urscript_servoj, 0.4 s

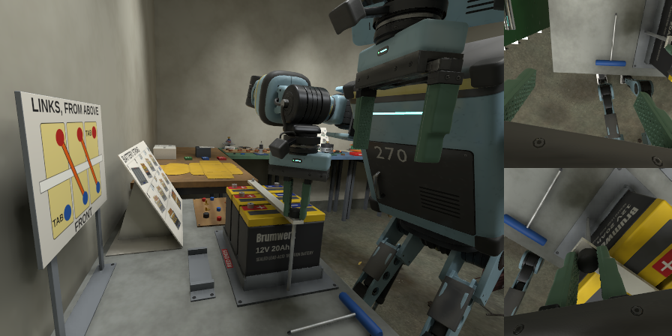R joints 126 13 -101 96 97 -80 42, 465 0 181, 0 0 -100, 65 -76 0, 21. L joints 139 40 -93 105 109 -96 46, 469 176 334, -1 0 -100, -34 -94 0, 110. Torso joints 395. Base. Camera 751 364 352, -44 -88 -19, -90 44 5
servoj([2.1942, 0.2191, -1.7693, 1.6749, 1.6906, -1.3897, 0.7264]) # right
rq_move(206) # right
servoj([2.4284, 0.6968, -1.6203, 1.8370, 1.9048, -1.6817, 0.8015]) # left
rq_move(1) # left
set_torso([0.395])
set_base([0.000, 0.000, 0.0000])

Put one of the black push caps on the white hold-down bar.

servoj([2.1855, 0.2187, -1.7769, 1.6741, 1.6859, -1.3848, 0.7248]) # right
rq_move(255) # right
servoj([2.4294, 0.6956, -1.6199, 1.8338, 1.9052, -1.6831, 0.7998]) # left
set_base([0.000, 0.000, 0.0003])
